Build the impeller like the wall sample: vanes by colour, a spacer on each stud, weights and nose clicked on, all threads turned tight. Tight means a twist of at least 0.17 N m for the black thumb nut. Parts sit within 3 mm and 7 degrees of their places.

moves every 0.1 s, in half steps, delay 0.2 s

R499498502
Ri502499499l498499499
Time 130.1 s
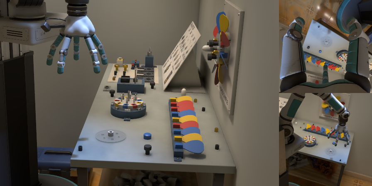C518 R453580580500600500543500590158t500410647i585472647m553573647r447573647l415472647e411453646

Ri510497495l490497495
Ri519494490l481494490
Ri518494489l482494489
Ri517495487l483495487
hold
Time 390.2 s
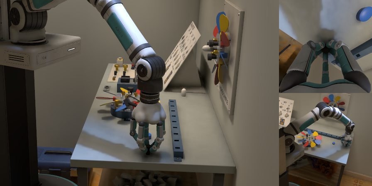C518 R510641564500600500599500483021t500484648i516495648m511515648r488516648l482494647e450518621

Rt500513494i483505491m490486492r510486492l514504492
R499484502t500515492i480507487m487482488r513483488l518506489
R499460502i481507488m488483488
R497430508498492499500
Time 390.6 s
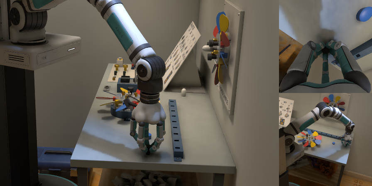C518 R510641564500600500599500483018t500486647i514495647m510515647r488515647l484495647e450517621

R493406520500480500500r513484489
R485408546500458500500
R480432575500432500500
R474460595499412502500
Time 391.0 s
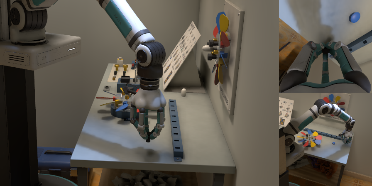C518 R509625567500600500600500494018t500486647i514495647m510514647r488515647l484495646e445505627

R470484607499400502500
R470496612502396501500
R470498612502396501500
R471498610502396501500
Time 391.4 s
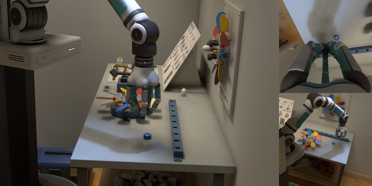C518 R503618588500600499582500558018t500486647i514495647m510514647r489515647l484495646e439491640

R471498610502396501500
R469498609500396500500
R468498611500396500500
R468498611502396501500
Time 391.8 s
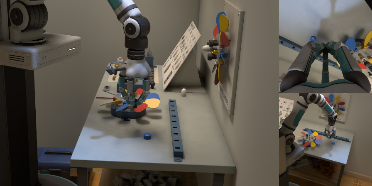C518 R497618612500600499517501599018t500486647i514495647m510514647r489515647l484495646e434483652

R469498609502396501500
R470500607503400500500
R472500601503406500500
R477498582502422501500
